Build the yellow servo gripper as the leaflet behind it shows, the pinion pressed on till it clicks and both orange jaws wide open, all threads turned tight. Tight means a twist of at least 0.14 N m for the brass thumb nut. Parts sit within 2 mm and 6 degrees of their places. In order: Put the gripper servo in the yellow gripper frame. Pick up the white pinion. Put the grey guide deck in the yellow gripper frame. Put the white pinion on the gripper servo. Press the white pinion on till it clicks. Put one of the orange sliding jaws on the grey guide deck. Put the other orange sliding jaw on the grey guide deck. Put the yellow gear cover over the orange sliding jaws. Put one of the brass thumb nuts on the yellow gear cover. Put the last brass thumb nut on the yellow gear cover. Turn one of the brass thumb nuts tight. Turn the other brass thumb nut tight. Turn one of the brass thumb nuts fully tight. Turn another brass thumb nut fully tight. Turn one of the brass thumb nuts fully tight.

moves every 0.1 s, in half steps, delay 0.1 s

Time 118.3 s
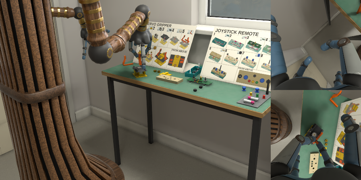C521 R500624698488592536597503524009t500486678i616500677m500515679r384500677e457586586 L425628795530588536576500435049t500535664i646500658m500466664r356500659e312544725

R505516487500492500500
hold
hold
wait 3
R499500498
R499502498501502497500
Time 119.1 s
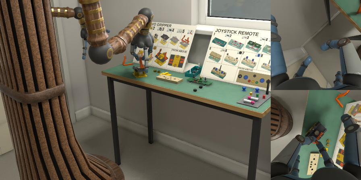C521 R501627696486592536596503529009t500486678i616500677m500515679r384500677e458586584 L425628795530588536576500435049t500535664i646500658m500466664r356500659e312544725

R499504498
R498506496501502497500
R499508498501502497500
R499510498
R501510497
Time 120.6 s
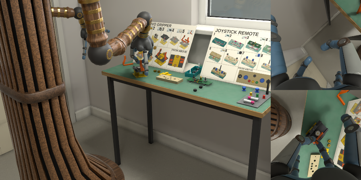C521 R501631696489593536596501528009t500486678i616500677m500515678r384500677e457587582 L425628795530588536576500435049t500535664i646500658m500466664r356500659e312544725

R499500498
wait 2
Rt500503498m500494497
Rt500499500m500499500
Rm500501500
Rt500499500m500502500
Rt500498500m500503500
hold
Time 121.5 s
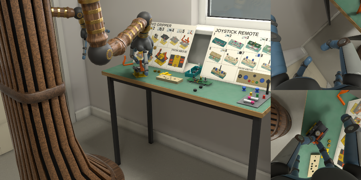C521 R501631696489593536596501528012t500484679i616500677m500516679r384500677e457587582 L425628795530588536576500435049t500535664i646500658m500466664r356500659e312544725

Rm500502500
Rt500499500i515500492r486500492
Rt500499500i517500491r480500489
Rt500498500i520500487r480500488
Ri516500489r483500488
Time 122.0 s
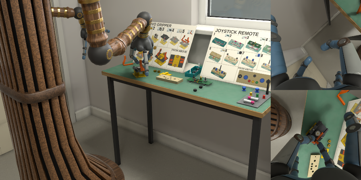C521 R501632696489593536596501528017t500482679i627500672m500519679r373500671e457587582 L425628795530588536576500435049t500535664i646500658m500466664r356500659e312544725

Ri513500490r489500491
Rr493500494
R499496498t500497500i503500497m500504500r496500497
R499488498i503500497
R498474501i504500496
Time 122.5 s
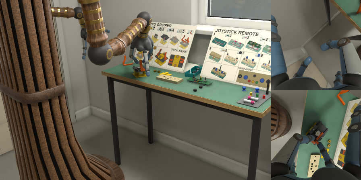C521 R501631696489593536596501528020t500480679i643500661m500520679r355500658e457587582 L425628795530588536576500435049t500535664i646500658m500466664r356500659e312544725

R497458503i505500496
R493442514
R487432530i503500497
R482432543500498500500
R479440551
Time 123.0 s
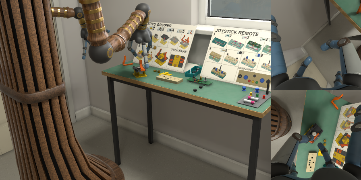C521 R499619700489592537596501528025t500478679i646500657m500523679r354500658e457586588 L425628795530588536576500435049t500535664i646500658m500466664r356500659e312544725

R475456562500498500500
R468476574500496500500e490480575
R466490581
R464496585500498500500
R465498584501498497500
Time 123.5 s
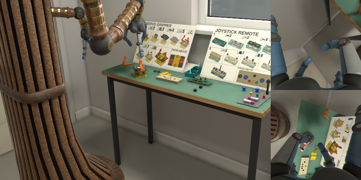C521 R492609719488593536595501530025t500478679i646500657m500523679r354500658e456581607 L425628795530588536576500435049t500535664i646500658m500466664r356500659e312544725

R464498585501496497500
R464498585502496499500
R465498584
R467508577502498499500
R471526566
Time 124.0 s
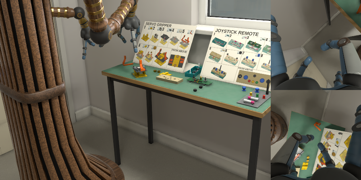C521 R482609744487593535594501533025t500478679i646500657m500523679r354500658e455572626 L425628795530588536576500435049t500535664i646500658m500466664r356500659e312544724

R476548555502498499500
R480566544
R484574533
R487574525
R492558517504498498500
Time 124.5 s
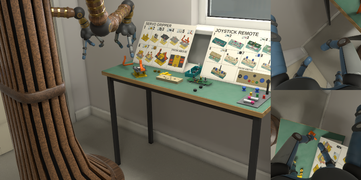C521 R476624760487593534594501534025t500478679i646500657m500523679r354500658e454565636 L425628795530588536576500435049t500535664i646500658m500466664r356500659e312544724

R496536506
R500518500
hold
R502500495
hold
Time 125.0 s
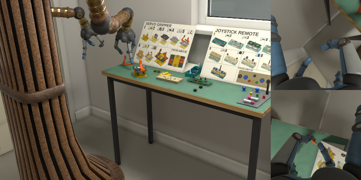C521 R474633763487593535594500535025t500478679i646500657m500523679r354500658e455564638 L425628795530588536576500435049t500535664i646500658m500466664r356500659e312544724

hold
hold
R499504498
R499512498
R500518496501502502500
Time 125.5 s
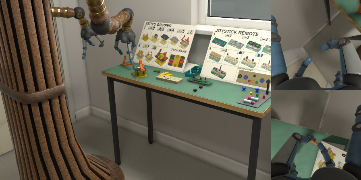C521 R474634763487593535594500535025t500478679i646500657m500523679r354500658e455564637 L425628795530588536576500435049t500535664i646500658m500466664r356500659e312544724

R500524496
R500524496
R499518498
R499510498
R499504498
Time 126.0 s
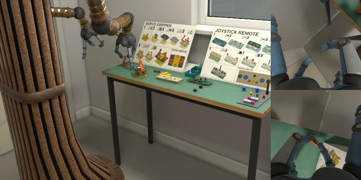C521 R475641763486593535594501534025t500478679i646500657m500523679r354500658e456564638 L425628795530588536576500435049t500535664i646500658m500466664r356500659e312544724

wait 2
R500498496
hold
Rt500504500m500495500
R499498498
Rt500505500m500495500
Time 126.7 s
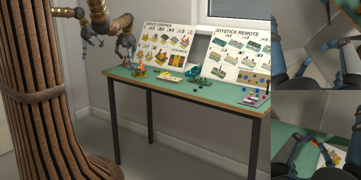C521 R475641763487593535594501535024t500479679i646500657m500522679r354500658e456564637 L425628795530588536576500435049t500535664i646500658m500466664r356500659e312544724

Rt500504500m500495500
Rt500504500m500495500
Rt500505500m500494500
Rt500505500m500494499
Rt500503500m500494499
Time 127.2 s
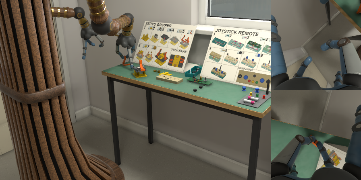C521 R475641763487593535594501535009t500486679i646500657m500514679r354500658e456564638 L425628795530588536576500435049t500535664i646500658m500466664r356500659e312544724

Rt500502498i499500501m500495497
Rt500505496i495500505m500491494r503500502
Rt500508495i493500506m500487492r507500506
Ri492500506m500488493r508500506
Ri492500506r508500506
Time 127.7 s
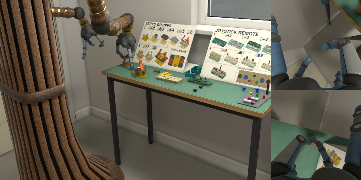C521 R475641763487593535594501535005t500487679i642500661m500512679r357500660e456564638 L425628795530588536576500435049t500535664i646500658m500466664r356500659e312544724

Ri492500506r508500506
Ri492500505r508500505
Ri492500505r508500505
Ri492500505r508500505
Ri492500505r508500505
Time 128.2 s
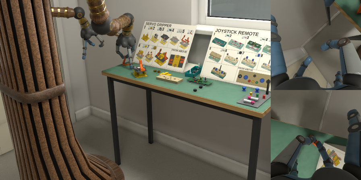C521 R475641763487593535594501535005t500487678i629500670m500512679r370500670e456564638 L425628795530588536576500435049t500535664i646500658m500466664r356500659e312544724

Ri491500505r509500505
hold
R498496496i495500502m500489494r505500502
Ri496500502r504500502
hold
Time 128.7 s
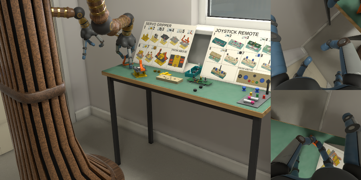C521 R474641763487593535594501534005t500487678i619500676m500512679r381500676e456564637 L425628795530588536576500435049t500535664i646500658m500466664r356500659e312544724

R501498497
R501496497
R501488497
R500478496
R502460490500506500500
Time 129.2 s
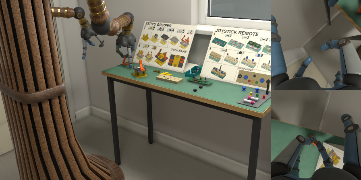C521 R475640763487593535594500534005t500487678i616500677m500512679r384500677e456564637 L425628795530588536576500435049t500535664i646500658m500466664r356500659e312544724

R505442482500514500500
R510426469500526500500e479516477
R514422458500536500500
R519438450500544500500
R524460441498554501500
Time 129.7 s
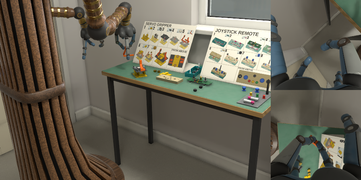C521 R477622755495592538599500512005t500487678i616500677m500512679r384500677e451569630 L424628795530588536576500435049t500535664i646500658m500466664r356500659e312544724

R525482434498560501500
R528496430498564501500
R530500430499566498500
R529500428499566498500
R527500429498566501500
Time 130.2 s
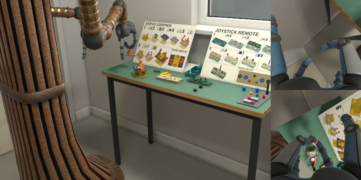C521 R485618737516592534589501455005t500487678i616500677m500512679r384500677e447577616 L425628795530588536576500435049t500535664i646500658m500466664r356500659e312544724

R528500430498566501500
R530504430499566498500
R529510432499564498500
R527524437497558499500
R520532447497548499500
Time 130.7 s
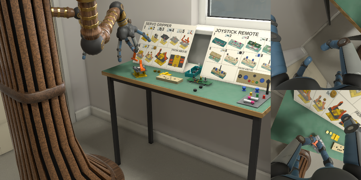C521 R493620718532593519546502411005t500487678i616500677m500512679r384500677e446581606 L425628795530588536576500435049t500535664i646500658m500466664r356500659e312544725

R513530466497530499500
R506520484500514500500
R501510493
hold
hold
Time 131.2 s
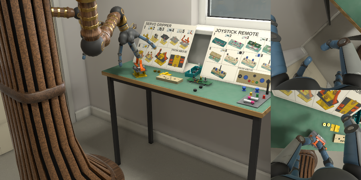C521 R496626711536593512528502404005t500487678i616500677m500512679r384500677e447582603 L425628795530588536576500435049t500535664i646500658m500466664r356500659e312544725

hold
hold
R501500497498500501500
hold
R499502498
R499506498
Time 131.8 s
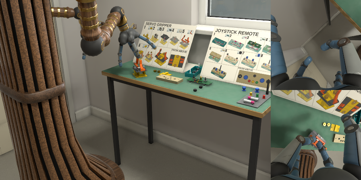C521 R496627711535593511528501404005t500487678i616500677m500512679r384500677e446582604 L425628795530588536576500435049t500535664i646500658m500466664r356500659e312544725

R498506496
R500506496
R501508497
R499508498
R499508498
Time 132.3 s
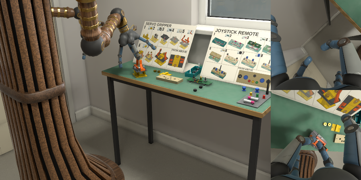C521 R496629711535593511528501404005t500487678i616500677m500512679r384500677e447582603 L425628795530588536576500435049t500535664i646500658m500466664r356500659e312544725

R499508498t500508495i499500500r501500500
R501506497
R501502497
hold
R498500496
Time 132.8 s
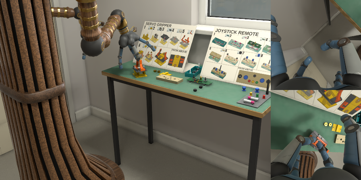C521 R496631711535593511528501404005t500487678i615500677m500512679r385500677e447582603 L425628795530588536576500435049t500535664i646500658m500466664r356500659e312544725

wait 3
Rt500504498m500495497
Rt500501500m500499500
Rt500499500m500501500
Rt500498500m500502500
Rt500498499m500502499
Rt500498500m500502500
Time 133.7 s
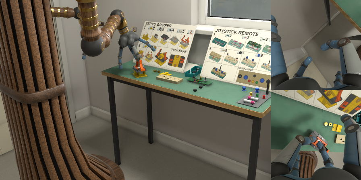C521 R496631711535593511528501404008t500486679i615500677m500514679r385500677e447582603 L425628795530588536576500435049t500535664i646500658m500466664r356500659e312544725

Rm500502500
Ri515500492m500502500r485500492
Rt500499500i520500489r479500489
Ri522500486r480500488
Ri517500488r485500489
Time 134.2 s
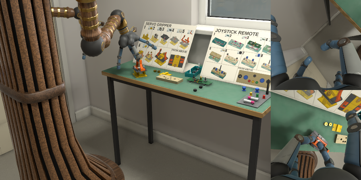C521 R496631711535593511528501404013t500484678i630500669m500516679r368500669e447582603 L425628795530588536576500435049t500535664i646500658m500466664r356500659e312544725

Ri511500491r495500495
Ri507500495r494500495
R501494497 L505492491500502500500
R501486497 L517482484498506501500
R499472498r495500495 L533466472497514503500
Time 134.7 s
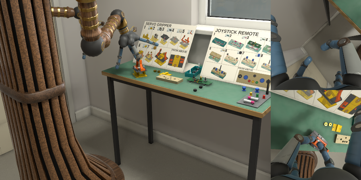C521 R496631711535593511528501404014t500483678i646500658m500517679r362500665e447582603 L425627794531589535575500434049t500535664i646500658m500466664r356500659e312544725

R499458498r495500496 L549450458495522504500e516466545
R506454493500498500500i500500499 L560444449496526506500e524462553
R515456484499492498500r495500496 L567448443494528507500e536466554
R530464469500482496500i501500499r495500496 L570460442494530507500e547470555
R548474452504472494500r496500496 L575476437494532507500e557474553
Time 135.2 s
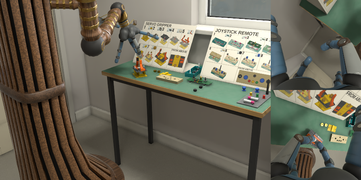C521 R498620709536593513533501406014t500483678i645500658m500517679r358500661e447582603 L441615781533591524559501419049t500535664i646500658m500466664r356500659e318536735

R564482438504464494500 L578488434493532510500e569482550
R570486431503460492500r496500497 L580494433495534509500e577484549
R573488429505460491500r497500497 L580496435495534509500e582486544
R572488430507460492500r497500497 L579498436495534509500e589488541
R570488431507458492500 L578498434498534510500e593486537
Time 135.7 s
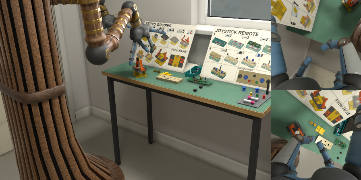C521 R516615693535589529564500423014t500483678i646500657m500517679r355500658e454586583 L463613763530595510530501404049t500535664i646500658m500466664r356500659e337531749

R572488430508458494500 L580498433498534510500e600486532
R572488432509460496500 L580496433498534510500e604486525
R574488431509460496500 L580498433500534509500e608488519
R573488429509458496500 L581498432500532509500e611488513
R572488430509458496500 L580498435500532509500e617486506
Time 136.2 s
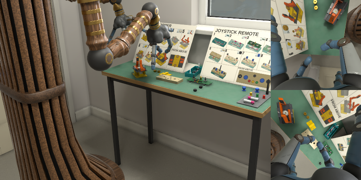C521 R535612674523585548589500455014t500483678i646500657m500517679r354500658e459587563 L485613744521598500497501400049t500535664i646500658m500466664r356500659e365527757

R572488432509460496500 L580496433502534510500e618484499
R572488432510460498500 L579498431502534510500e619486490
R570490436508462499500 L576498435501532508500e613486484
R560490444506466499500 L569498444503528507500e602486478
R551492453507468501500 L564502447502526505500e595490472
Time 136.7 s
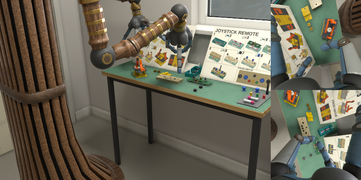C521 R555608656505579561600500492014t500483678i646500657m500517679r354500658e461587570 L507613726511599496465500406049t500535664i646500658m500466664r356500659e397522756

R540492462504474500500e534482614 L559518447502526505500e592498465
R529494472502482499500e534482585 L556538450504526505500e589508455
R513496485498492501500 L550560455504522505500e582518448
L544574460503518503500e573526443
L541580464503518503500e568532436
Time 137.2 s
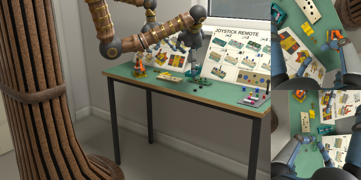C521 R563607648493576564599500510014t500483678i646500657m500517679r354500658e468584592 L523624712503600497444500417049t500535664i646500658m500466664r356500659e423523744

L539582465503518503500e565534431
L536580468504516500500e560532429
L530570475504512500500e549528434
L518548485504508498500e533520452
L506528493
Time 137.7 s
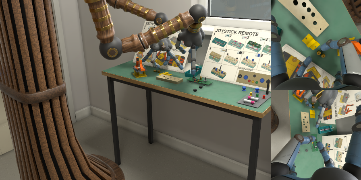C521 R563607649493577564600500510014t500483678i646500657m500517679r354500658e468584593 L533645704499600500433499426049t500535664i646500658m500466664r356500659e440531726

L498512501501500497500
hold
L498498501
hold
hold
hold
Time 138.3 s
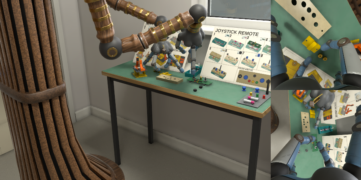C521 R563607649493577564600500510014t500483678i646500657m500517679r354500658e468583593 L534648703500600500432500427049t500535664i646500658m500466664r356500659e441532723

hold
hold
hold
R495498502 L495498502
hold
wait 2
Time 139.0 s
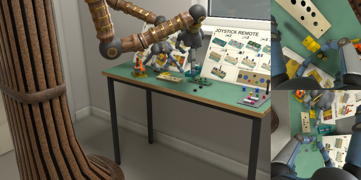C521 R562607649493577564600500510014t500483678i646500657m500517679r354500658e468583592 L533648704500600500432500427049t500535664i646500658m500466664r356500659e441532723

L497504499
L497512499
L498520501
L498524501500502500500
L496522500
L498518501
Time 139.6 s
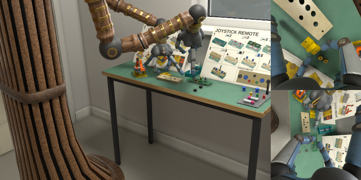C521 R562607649493577564600500510014t500483678i646500657m500517679r354500658e468583592 L533653704500600500432500427049t500535664i646500658m500466664r356500659e442535720

L498512501
hold
L496500500
hold
hold
hold
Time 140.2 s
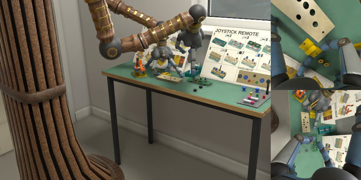C521 R562607649493577564600500510014t500483678i646500657m500517679r354500658e468583592 L533656704500600500431500427049t500534664i646500658m500466664r356500659e442536718

Lt500495499m500504499r498500498
hold
Lm500504499
Lm500505500
hold
Lt500499500
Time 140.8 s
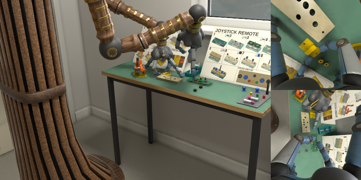C521 R562607649493577564600500510014t500483678i646500657m500517679r354500658e468583592 L533656704500600500431500427038t500530663i646500658m500472663r357500660e442536718

Lt500498499m500501499
L498502501t500496498i497500503m500504497r499500499
Lt500495497i493500506m500506496r504500504
Lt500494497i493500506m500507496r508500506
Li492500506m500508496r509500507
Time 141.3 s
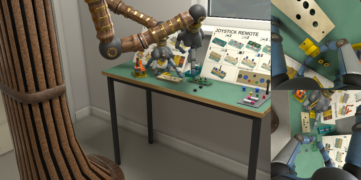C521 R562607649493577564600500510014t500483678i646500657m500517679r354500658e468583592 L533656704500600500431500427037t500529663i642500661m500472663r360500663e442536718

Li492500506r508500506
Li492500506r508500506
L497494499i492500506
L497488499
L496476500i492500505
